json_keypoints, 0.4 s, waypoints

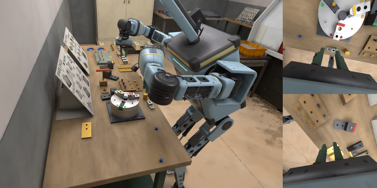R 384 -431 182, 0 -1 -100, 95 -31 0, 22. L 346 0 149, 0 0 -100, 1 -100 0, 36. Base. Camera 656 825 661, -28 -80 -53, -96 28 8
{"right": {"points": [383.4, -430.6, 302.3, 363.7, -424.9, 182.2, 403.6, -437.8, 182.3]}, "left": {"points": [345.2, -0.5, 269.2, 345.9, -28.2, 149.2, 345.6, 27.8, 149.3]}, "base": [0.0, 0.0, 0.000]}

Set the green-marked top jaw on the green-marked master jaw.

{"right": {"points": [384.2, -430.6, 301.9, 364.6, -424.9, 181.8, 404.5, -437.8, 182.0]}, "left": {"points": [345.8, -0.8, 269.0, 346.6, -28.5, 149.0, 346.3, 27.4, 149.1]}, "base": [-59.2, 11.9, 0.001]}
